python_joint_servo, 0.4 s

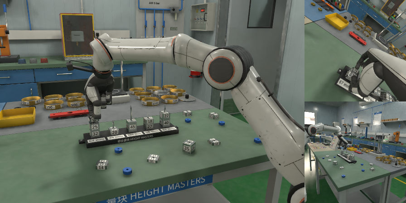R joints -33 35 58 -35 74 17, 689 392 868, -16 5 -99, 99 1 -16, 14, tips 24 42 155, 25 92 156, 9 64 90, -15 61 80, -31 60 73. Torso joints 267. Base. Camera -243 532 1219, 89 -36 -29, -38 -93 1
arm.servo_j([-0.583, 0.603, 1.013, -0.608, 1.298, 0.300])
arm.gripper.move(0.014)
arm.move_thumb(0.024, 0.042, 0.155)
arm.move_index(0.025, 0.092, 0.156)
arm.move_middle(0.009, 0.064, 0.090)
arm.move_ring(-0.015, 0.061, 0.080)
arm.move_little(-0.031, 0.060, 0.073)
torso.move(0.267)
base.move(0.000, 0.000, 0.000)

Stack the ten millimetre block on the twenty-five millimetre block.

arm.servo_j([-0.582, 0.600, 1.041, -0.601, 1.267, 0.318])
arm.gripper.move(0.000)
arm.move_thumb(0.024, 0.045, 0.154)
arm.move_index(0.026, 0.090, 0.155)
arm.move_little(-0.031, 0.059, 0.073)
